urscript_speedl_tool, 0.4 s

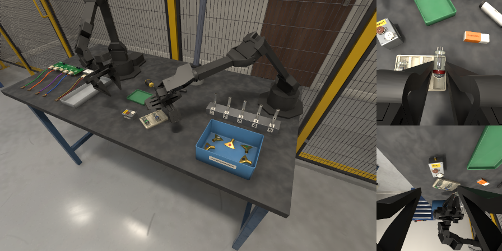R -336 449 675, 53 78 -33, 48 4 88, 59. L -141 516 638, -31 82 47, 84 1 54, 17. Camera 575, -2 71 71, 100 2 0

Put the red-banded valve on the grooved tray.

speedl(in_tool([-0.001, 0.000, -0.001, 0.00, 0.00, 0.00]), a=5) # right
rq_move(28) # right
speedl(in_tool([-0.039, -0.002, 0.016, 0.00, -0.16, -0.09]), a=5) # left
rq_move(202) # left
